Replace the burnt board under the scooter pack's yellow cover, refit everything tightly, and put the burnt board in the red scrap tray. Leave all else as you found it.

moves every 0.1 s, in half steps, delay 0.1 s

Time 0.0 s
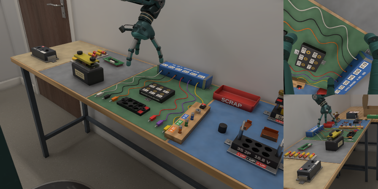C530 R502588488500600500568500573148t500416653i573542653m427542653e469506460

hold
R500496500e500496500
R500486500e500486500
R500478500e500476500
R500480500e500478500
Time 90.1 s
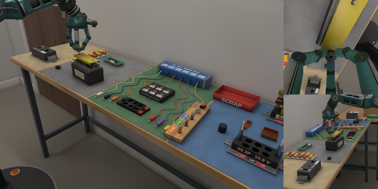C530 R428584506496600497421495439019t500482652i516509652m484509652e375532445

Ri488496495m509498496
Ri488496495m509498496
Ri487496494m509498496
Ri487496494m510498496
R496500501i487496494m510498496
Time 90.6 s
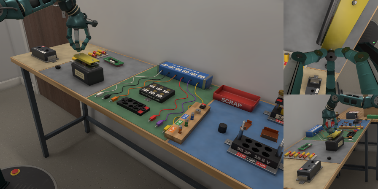C530 R428584506496600497421495439019t500482652i516509652m484509652e375532446

R472500502500508500500i487496494m510498496
R443504505500516500500t500507496i487496494m510498496
R415512507500524500500i487496494m510498496
R400518509500528500500t500507497i487497494m510498496
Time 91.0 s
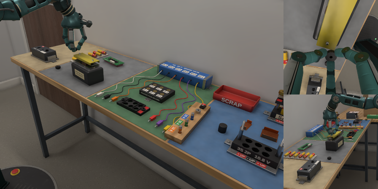C530 R421585507496600498417496445019t500482652i516509652m484509652e372533445

R397534509500530500500i487497494m510498496
R406552508498532501500i487497494m510498496
R424574505498532501500i488497495m510498496
R444586506501530502500i488497495m510498496
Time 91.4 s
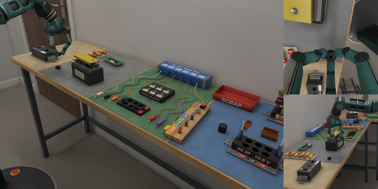C530 R401593508496600498407496464019t500482652i516509652m484509652e363536442

R469586504501524502500i488497495m510498496
R487574502500518500500i488497495m510498496
R497554502i487497495m510498496
R498540501i487497494m510498496
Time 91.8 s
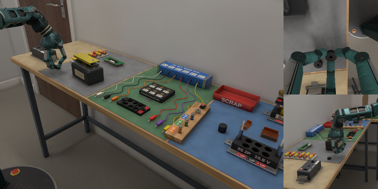C530 R395610509496600498402495479019t500482652i516509652m484509652e362535444

R500528500i487497494m510498496
R499520498t500506498i490498496m507498497
R500510500t500502499i497499499m503499499
Rt500499500i501500500m499500500
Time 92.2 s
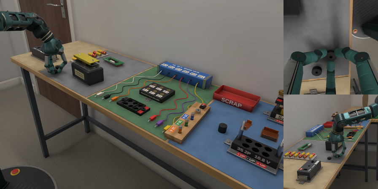C530 R395615509496600498402495479020t500482652i516509652m484509652e362534447

R500500500i501501500m499501500
Rt500498500i501501500m498501500
Rt500498500i502501500m498501500
Rt500494500i505503500m496503500
Rt500493500
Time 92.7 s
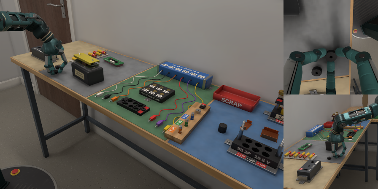C530 R395615509496600499402495479024t500480652i518510652m482510652e362534447

Rt500493500m496502500
Rt500495500
hold
Rt500498501
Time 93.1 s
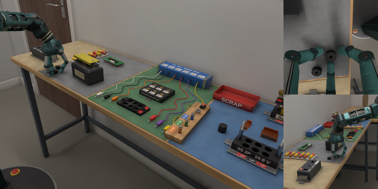C530 R395615509496600499402496479036t500472652i522513652m478513652e362534447

hold
Rt500499501
Rt500500501
R502496499t500495500i504502500m496502500
R502474499500498500500t500489500i509505500m491505500
R500446500500492500500t500485500i513508500m487508500
R496424501502480499500t500485500i515509500m485509500
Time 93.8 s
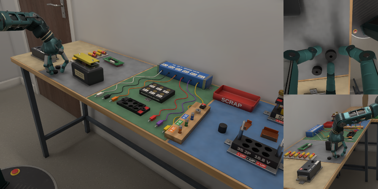C530 R395613509496600499402496478045t500467653i526515652m474515652e362535446

R493412500502468499500t500489500i513507500m487507500
R484410498501462497500
R476414500501460497500
R458422502501460497500
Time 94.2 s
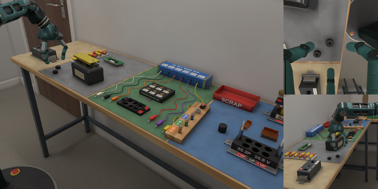C530 R394596509497600499408497460079t500452653i541524652m459524652e360537439

R446434502502460499500
R436454502502464499500
R438474501502470499500
R460490501500482500500
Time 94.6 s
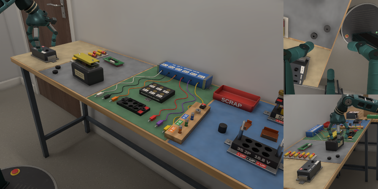C530 R383583509500600500423500436081t500451653i542524652m458524652e357538435

hold
hold
R501500502
R500500500500500500500
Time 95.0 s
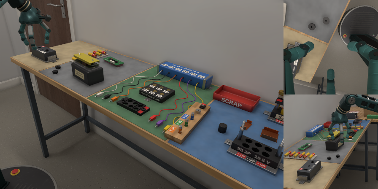C530 R378581509500600500428500430081t500451653i542524652m458524652e356538434

B507500500
B519500500
B534500500
B546500500
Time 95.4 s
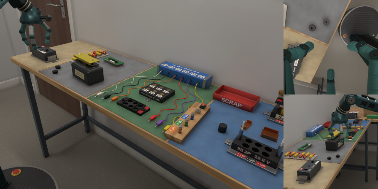C530 R380581509501600500428500430081t500451653i542524652m458524652e359538433

B555500500
B562500500
B566500500
B567500500
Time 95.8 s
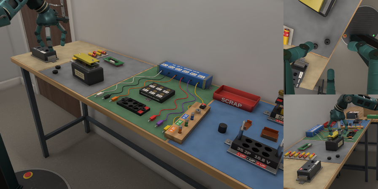C530 R402581503500600500428500430081t500451653i542524652m458524652e379538427

B563500500
B557500500
B548500499
B537500499
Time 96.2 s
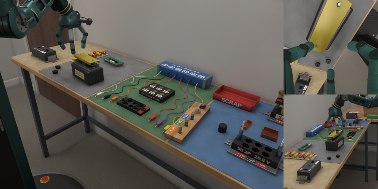C530 R427581496500600500428500430081t500451653i542524652m458524652e404538421

B523500500
hold
hold
hold
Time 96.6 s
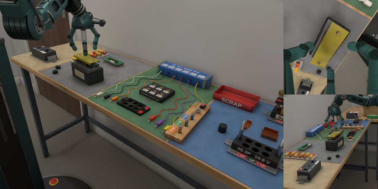C530 R438581494499600500428500431081t500451653i542524652m458524652e415538418

hold
hold
hold
hold
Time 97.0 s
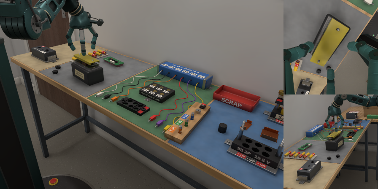C530 R436581494500600500428500430081t500451653i542524652m458524652e415538418

hold
hold
R492516503t500501500i499499500m501499500
R491532504t500505500i494497500m506497500
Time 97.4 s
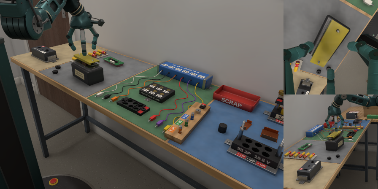C530 R437581494500600500428500431081t500451653i542524652m458524652e415538418

R495542503500498500500t500502500i499499500m501499500
R498538501
R500532500
R497524499t500499500
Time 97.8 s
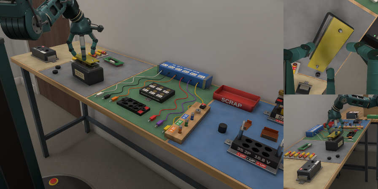C530 R436588495500600500429500430075t500454653i539523652m460523652e414538417

R500514500
hold
hold
Rt500503500i498499500m502499500
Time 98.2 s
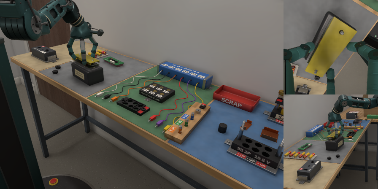C530 R436592495500600500429500430077t500453653i541523652m459524652e414539417

Rt500509500i493496500m507496500
Rt500512500i490494500m510494500
Rt500502500i497498500m503498500
Rt500505499i494496499m506497499
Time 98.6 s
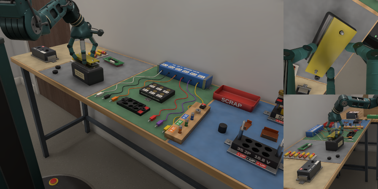C530 R436592495500600500429500430067t500459653i536521652m464521652e414539417

R500500500t500505498
Rt500508498i493495498m507496498
Rm506496499
Rm505497499
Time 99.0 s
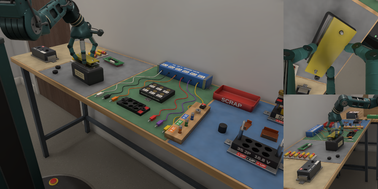C530 R436592494500600500429500430064t500459653i535520652m466520652e414539417

Ri495496499
hold
R500498500
R500490500i495496499m504496499
R500480500i496496499m504496499
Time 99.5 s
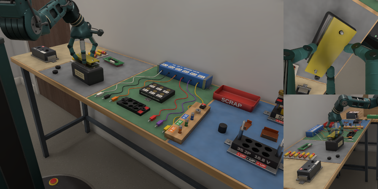C530 R436592495500600500429500430063t500459653i534520652m466519652e414539417

R500470500i496495499m504496499
R500466500i496495499m504496499
R500476500i496495499m504496499
Ri496495499m503495499
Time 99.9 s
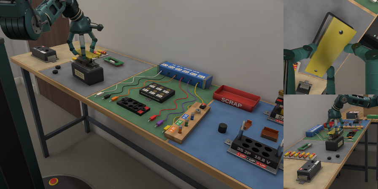C530 R436586495500600500429500430063t500459653i534520652m466519652e414538417

Ri496495499m503495499
Ri496495499m503495499
R503498501i497495499m503495499
R517488508i497494499m503495499
R537478519i497494499m503495499
R562482531i497494499m503495499
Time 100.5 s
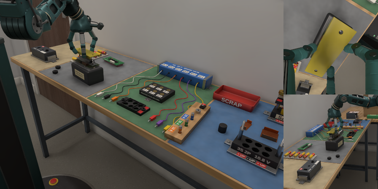C530 R437584495500600500429500430063t500459653i534520652m466519652e415538418

R579496538i497494499m502495499
R586516541i497494499m502495499
R585532540i497494499m502495499
R573556533i497494499m502495499
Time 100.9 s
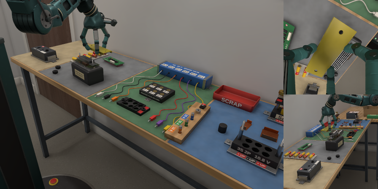C530 R451583502500600500429500430063t500459653i534520652m466520652e420536428

R556574525i497494499m502495499
R534588515i497494499m502495499
R521590510i497494499m502495499
R508580504i497494499m502495499
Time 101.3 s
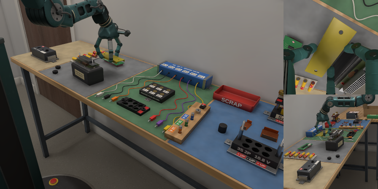C530 R464597508499600499429499430063t500459653i534520652m466520652e426532436

R501564502503502498500i497494499m502495499
R500546500i497494499m502495499
R499534498i497494499m502495499
R499524498500500500500i497494499m502495499
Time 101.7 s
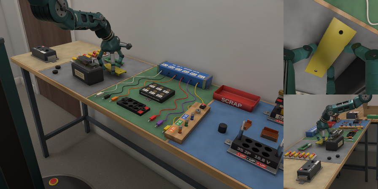C530 R465611509500600500428500431063t500459653i534520652m466520652e428530440

R497516499t500506499i498496500m502496500
R500508500t500502500i499499500m501499500
Rt500499500i501500500m499500500
R500500500t500499500m499501500
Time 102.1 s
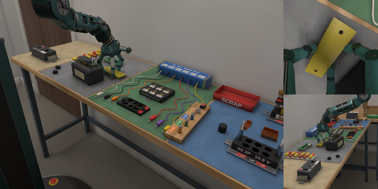C530 R465615509500600500428500431064t500458653i534520652m466520652e429529441

Rt500498500i502501500m498501500
Rt500498500i502501500m497501500
Rt500495500i505503500m495503500
Rt500497500i505503500
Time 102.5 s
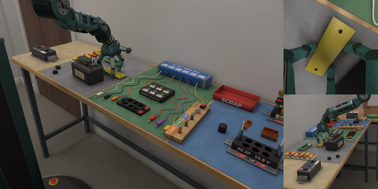C530 R465615509500600500428500431068t500456653i536521652m464521652e429529441

Rm496502500
hold
hold
hold
R500478500t500506499i495497500m505497500
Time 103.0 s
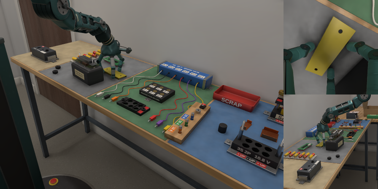C530 R465615509500600500428500431077t500453653i540523652m460523652e429529441

R500452500t500511499i491495500m509495500
R496426498t500503499i496498500m504498500
R491412494t500501500
R479406490t500504500i497498500m503498500
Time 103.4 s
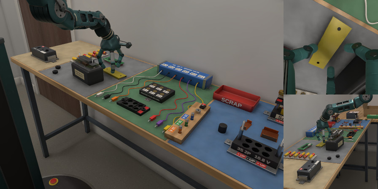C530 R465607509500600500428500431063t500460652i535520652m466520652e427531437

R465412487t500503500
R445428479t500505499i492496498m508496498
R429446473t500502500i498499500m502499500
R417468467t500503500i497498500m503498500
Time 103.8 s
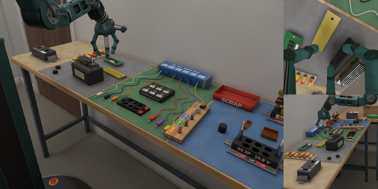C530 R458589506500600501428501431056t500463652i531518652m469518652e423534431

R417484467t500500501i502501501m498501501
R428496472
R444500478
R458502485
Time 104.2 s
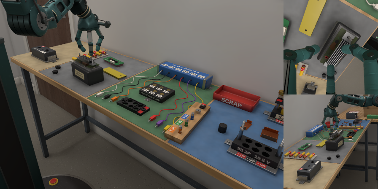C530 R442584499501600501428501431054t500464652i531518652m470518652e416537423

R471502488
R484500494
hold
hold
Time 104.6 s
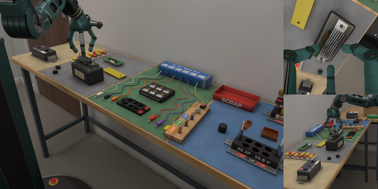C530 R435584497500600500428501431055t500464652i531518652m469518652e414538419

hold
R501514502t500502500i498499500m502499500
R501526502t500503499i497498499m503498499
R501532502t500502500i499499500m501499500
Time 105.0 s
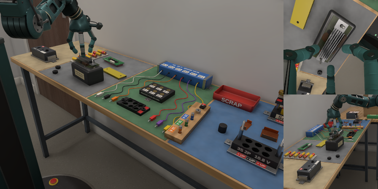C530 R435586497500600500428500431054t500465652i531518652m469518652e414538420

R500528500t500502500i497498500m502499500
R500524500t500505499i494497499m506497499
R500518500t500499500i500500501m500500501
R500510500
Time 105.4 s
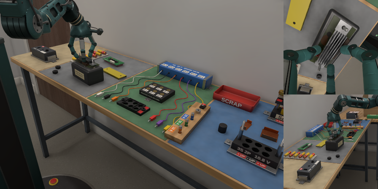C530 R435592497500600500428500431045t500469652i526515652m473515651e414538419

Rt500497501i504502501
Rt500502500i500500501m502499500
Rt500508500i495497501m508495500
Rt500512500i492495501m510494500
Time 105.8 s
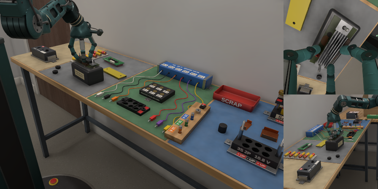C530 R435592497500600500428500431047t500467652i526515651m472516653e414538419

Rt500502500i498499500m503498499
Rt500503498i494497498m505497497
Rt500504497
Rt500507498i493496498m506496498
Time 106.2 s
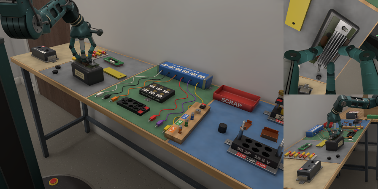C530 R435592497500600500428500431037t500471652i523513651m478513652e414538419

R501504502500500500500i495497499
Ri495497499
hold
hold
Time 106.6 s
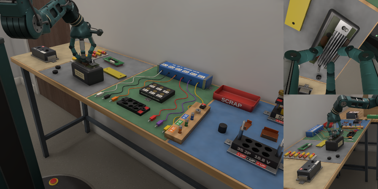C530 R435592497500600500428500430035t500472652i522512651m479512652e414538419

R501496502
R501488502
R501478502i497497499m503496499
R500470500i497496499m503496499
R500464500i497496499m503496499
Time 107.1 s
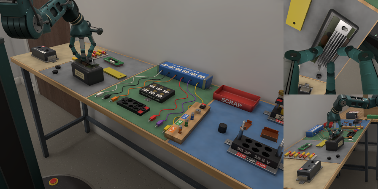C530 R435590497500600500428500431035t500472653i521512651m479512652e414538419

R501466502i497496499m503496499
R501478502i497496499m503496499
Ri497496499m503495499
R500498500i498496498m502495498
